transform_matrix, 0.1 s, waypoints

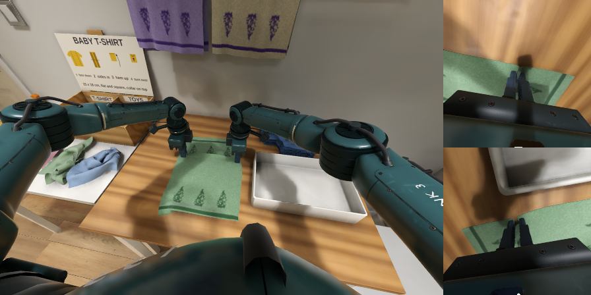R 557 30 794, -1 0 -100, -100 -7 1, 11. L 547 247 794, 1 0 -100, 100 7 1, 7. Base. Head 10 45. Camera 108 14 1296, 70 12 -71, 17 -98 0
right matrix: 0.066 -0.998 -0.009 0.557 -0.998 -0.066 -0.003 0.030 0.002 0.009 -1.000 0.794; gripper: 0.011
left matrix: -0.068 0.998 0.006 0.547 0.998 0.068 0.003 0.247 0.003 0.006 -1.000 0.794; gripper: 0.007
base: 0.000 0.000 0.000
head: 0.174 0.784

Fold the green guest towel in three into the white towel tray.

right matrix: 0.072 -0.997 -0.012 0.557 -0.997 -0.072 -0.006 0.029 0.005 0.013 -1.000 0.791; gripper: 0.005
left matrix: -0.059 0.998 0.004 0.546 0.998 0.059 0.006 0.247 0.006 0.004 -1.000 0.791; gripper: 0.008
base: 0.000 0.001 0.000
head: 0.172 0.784
